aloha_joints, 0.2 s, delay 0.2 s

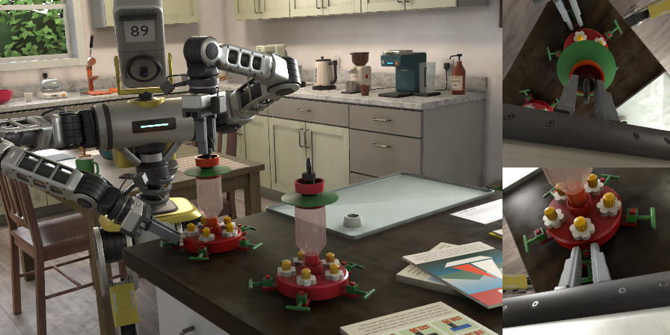R joints 100 50 -120 115 -53 16 -47, 426 -43 32, 19 80 -57, 97 -23 0, 15. L joints 114 16 -87 78 -68 104 -72, 447 41 230, -1 -1 -100, -68 73 0, 24. Torso joints 407. Base. Camera 1742 -346 486, -91 34 -22, 36 93 -5
[1.993, 0.283, -1.513, 1.358, -1.188, 1.815, -1.259, 0.22, 1.744, 0.869, -2.097, 2.005, -0.928, 0.282, -0.819, 0.13, 0.407, 0.000, 0.000, 0.000]

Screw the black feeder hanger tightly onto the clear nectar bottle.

[1.995, 0.287, -1.517, 1.362, -1.185, 1.807, -2.132, 0.12, 1.743, 0.868, -2.097, 2.004, -0.928, 0.281, -0.820, 0.00, 0.407, 0.000, 0.000, 0.000]
